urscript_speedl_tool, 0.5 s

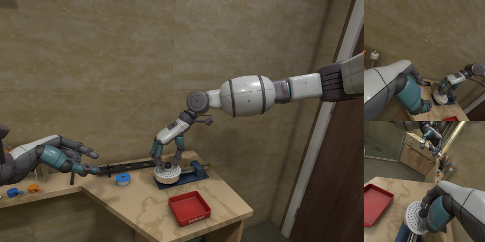R -26 389 620, 1 100 0, -94 1 -33, 31, tips 21 32 153, 33 84 155, 9 84 154. L -221 282 430, 78 49 38, 41 4 -91, 29, tips 21 -24 153, 22 -92 154, 8 -54 93. Base. Camera 476, 2 33 94, 100 -6 0

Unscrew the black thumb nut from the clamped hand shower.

speedl(in_tool([0.003, 0.001, 0.000, 0.00, -0.01, 1.04]), a=5) # right
rq_move(188) # right
set_thumb([0.000, 0.000, 0.000]) # right
set_index([0.000, 0.000, 0.000]) # right
set_middle([0.000, 0.000, 0.000]) # right
speedl(in_tool([0.000, 0.000, 0.000, 0.00, 0.00, 0.00]), a=5) # left
rq_move(193) # left
set_thumb([0.000, 0.000, 0.000]) # left
set_index([0.000, 0.000, 0.000]) # left
set_middle([0.000, 0.000, 0.000]) # left
set_base([0.000, 0.000, 0.000])
